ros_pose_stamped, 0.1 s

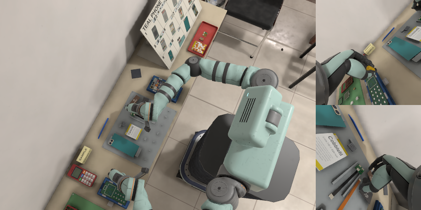R 556 32 26, 1 -24 -97, 99 11 -2, 17, tips 14 19 90, 14 61 91, 5 37 62. L 474 338 120, 0 0 -100, -100 1 0, 5, tips 13 -30 105, 20 -48 105, 5 -47 105. Base. Camera 309 306 1257, 13 -26 -96, -91 -42 0
right_pose: {position: {x: 0.5565, y: 0.0325, z: 0.0258}, orientation: {x: 0.661, y: 0.740, z: -0.088, w: 0.086}}
right_gripper: {position: 0.0175}
right_thumb: {thumb_x: 0.0141, thumb_y: 0.0185, thumb_z: 0.0900}
right_index: {index_x: 0.0139, index_y: 0.0606, index_z: 0.0914}
right_middle: {middle_x: 0.0054, middle_y: 0.0366, middle_z: 0.0623}
left_pose: {position: {x: 0.4738, y: 0.3380, z: 0.1200}, orientation: {x: 0.704, y: -0.710, z: 0.000, w: 0.002}}
left_gripper: {position: 0.0047}
left_thumb: {thumb_x: 0.0129, thumb_y: -0.0301, thumb_z: 0.1046}
left_index: {index_x: 0.0205, index_y: -0.0479, index_z: 0.1053}
left_middle: {middle_x: 0.0048, middle_y: -0.0468, middle_z: 0.1049}
base: {forward: 0.0000, left: 0.0000, turn_left: 0.000}

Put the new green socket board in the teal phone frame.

right_pose: {position: {x: 0.5653, y: 0.0438, z: 0.0248}, orientation: {x: 0.701, y: 0.699, z: -0.094, w: 0.103}}
right_gripper: {position: 0.0173}
right_thumb: {thumb_x: 0.0141, thumb_y: 0.0183, thumb_z: 0.0900}
right_index: {index_x: 0.0139, index_y: 0.0606, index_z: 0.0913}
right_middle: {middle_x: 0.0055, middle_y: 0.0366, middle_z: 0.0624}
left_pose: {position: {x: 0.4739, y: 0.3383, z: 0.1199}, orientation: {x: 0.704, y: -0.710, z: 0.000, w: 0.002}}
left_gripper: {position: 0.0000}
left_thumb: {thumb_x: 0.0166, thumb_y: -0.0475, thumb_z: 0.0982}
left_index: {index_x: 0.0177, index_y: -0.0344, index_z: 0.0988}
left_middle: {middle_x: 0.0054, middle_y: -0.0425, middle_z: 0.1032}
